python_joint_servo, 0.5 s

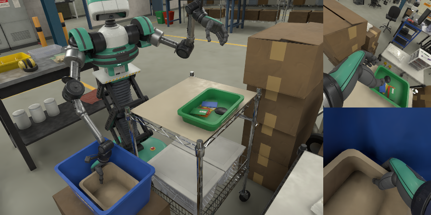R joints 59 32 -108 44 -102 62 10, 448 -394 586, 37 -12 -92, -88 -35 -31, 0, tips 16 37 124, 21 53 125, 4 51 124, -12 49 120, -27 51 110. L joints 63 33 -13 102 28 -101 93, 614 278 1218, 58 -50 -65, -52 -84 17, 56, tips 15 -11 124, 21 -82 125, 4 -82 125, -13 -83 122, -27 -84 109. Torso joints 277. Camera 1346 -524 1493, -73 46 -51, 57 82 -9
right.servo_j([1.030, 0.557, -1.883, 0.770, -1.777, 1.082, 0.180])
right.gripper.move(0.000)
right.move_thumb(0.016, 0.037, 0.124)
right.move_index(0.021, 0.053, 0.125)
right.move_middle(0.004, 0.051, 0.124)
right.move_ring(-0.012, 0.049, 0.120)
right.move_little(-0.027, 0.051, 0.110)
left.servo_j([1.093, 0.576, -0.235, 1.782, 0.488, -1.758, 1.627])
left.gripper.move(0.056)
left.move_thumb(0.015, -0.011, 0.124)
left.move_index(0.021, -0.082, 0.125)
left.move_middle(0.004, -0.082, 0.125)
left.move_ring(-0.013, -0.083, 0.122)
left.move_little(-0.027, -0.084, 0.109)
torso.move(0.277)

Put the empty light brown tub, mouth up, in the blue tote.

right.servo_j([1.023, 0.552, -1.883, 0.762, -1.776, 1.074, 0.178])
right.gripper.move(0.019)
right.move_thumb(0.015, 0.026, 0.124)
right.move_index(0.020, 0.066, 0.125)
right.move_middle(0.004, 0.065, 0.125)
right.move_ring(-0.012, 0.060, 0.120)
right.move_little(-0.028, 0.066, 0.110)
left.servo_j([1.095, 0.575, -0.237, 1.781, 0.487, -1.759, 1.627])
left.move_thumb(0.015, -0.012, 0.125)
left.move_index(0.021, -0.082, 0.126)
left.move_little(-0.027, -0.085, 0.109)
